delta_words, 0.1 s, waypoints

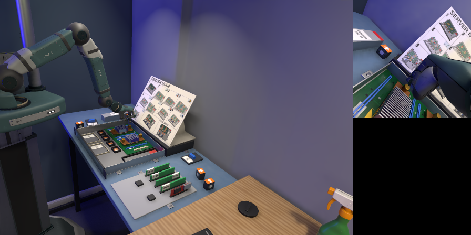R -232 635 1330, 19 97 18, 70 -26 66, 0, tips 21 44 80, 17 48 125, 6 44 75. Base. Camera 1548, 4 40 92, 100 -9 0

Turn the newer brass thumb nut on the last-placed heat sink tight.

R right 36 up 14 near 51 cw 6t501501500i500499500m500500500 B500500500
